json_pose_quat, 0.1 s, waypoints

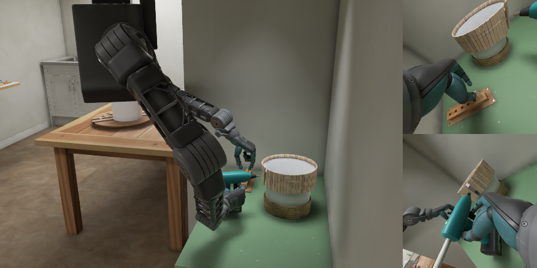R 352 8 127, -7 99 -8, 100 6 -6, 34, tips 14 16 124, 14 85 125, 6 45 62, -10 43 56. L 461 229 103, 0 -2 -100, -93 36 0, 10, tips 15 -29 124, 15 -65 125, 7 -43 74, -10 -40 66. Camera 137 -1215 735, 9 95 -31, 99 -10 -2
{"right": {"position": [0.352, 0.008, 0.127], "rotation": [0.510, -0.515, -0.522, -0.450], "gripper": 0.034, "thumb": [0.014, 0.016, 0.124], "index": [0.014, 0.085, 0.125], "middle": [0.006, 0.045, 0.062], "ring": [-0.010, 0.043, 0.056]}, "left": {"position": [0.461, 0.229, 0.103], "rotation": [0.005, 0.567, -0.824, 0.006], "gripper": 0.010, "thumb": [0.015, -0.029, 0.124], "index": [0.015, -0.065, 0.125], "middle": [0.007, -0.043, 0.074], "ring": [-0.010, -0.040, 0.066]}}

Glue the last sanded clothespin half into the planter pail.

{"right": {"position": [0.352, 0.008, 0.128], "rotation": [0.509, -0.516, -0.521, -0.452], "gripper": 0.019, "thumb": [0.017, 0.026, 0.123], "index": [0.016, 0.072, 0.124]}, "left": {"position": [0.461, 0.229, 0.102], "rotation": [0.003, 0.569, -0.823, 0.009], "thumb": [0.014, -0.029, 0.124]}}
